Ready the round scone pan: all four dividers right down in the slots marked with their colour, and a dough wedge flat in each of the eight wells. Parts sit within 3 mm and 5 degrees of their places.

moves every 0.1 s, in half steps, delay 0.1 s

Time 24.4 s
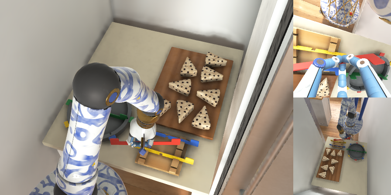C555 R478767393480598499414483548000t500494645i505502645m492505646e466638355

R423494569501436502500
R426498570501436502500
R427502572500438500500
R428504573500438500500e477524556
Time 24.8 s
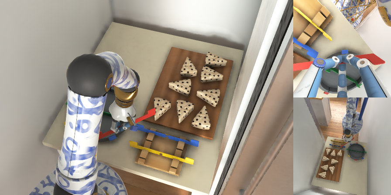C555 R461766408482598490402482502000t500494645i505502645m492505646e461640363

R428508573501436502500e476530559
R428512573501436502500
R436516570501442502500
R443522563501450502500
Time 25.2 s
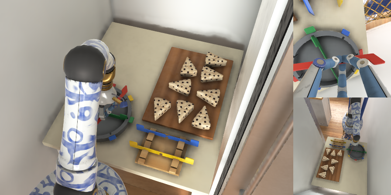C555 R445768423489598482412482457000t500494645i505502645m492505646e456647376

R459524546503462501500
R475524528503478501500
R490518514503490501500
hold
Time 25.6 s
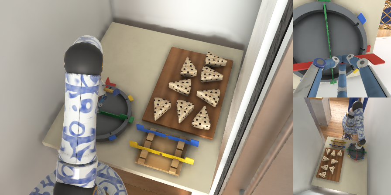C555 R437774432493598480425482436000t500494645i505502645m492505646e453655387

R500500500500500500500
hold
hold
R501504497500504500500
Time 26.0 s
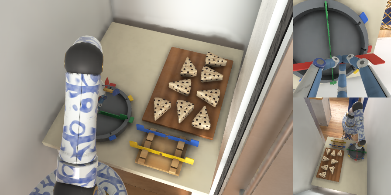C555 R437774432493598480425482436000t500494645i505502645m492505646e453656387

R501510497500508500500
R502516499
R502518499
R500518500
